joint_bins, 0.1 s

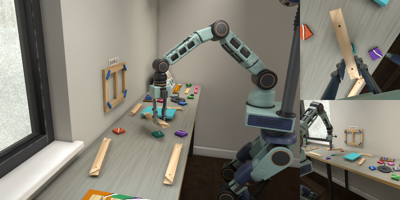R joints -16 43 21 84 -17 56 -98, 520 285 904, -1 0 -100, -66 -75 0, 33. Torso joints 333. Base. Camera 136 1429 1362, 34 -90 -28, -93 -36 1

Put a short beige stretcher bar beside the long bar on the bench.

128 127 132 130 125 127 118 44 128 128 128 128
